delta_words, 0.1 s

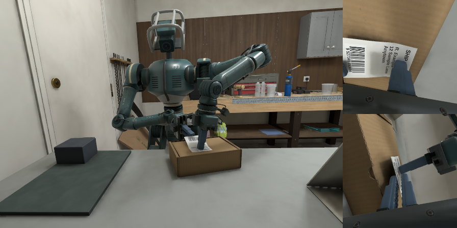R 72 232 669, 41 20 -89, 1 -98 -21, 8. L 98 243 580, -17 98 -4, 19 -1 -98, 0. Base. Camera 331, -1 20 98, 100 4 0

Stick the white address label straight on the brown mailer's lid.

R left 2 up 3 away 6 tipaway 0 open 6 L right 1 down 5 tipaway 0 open 1 B500500500
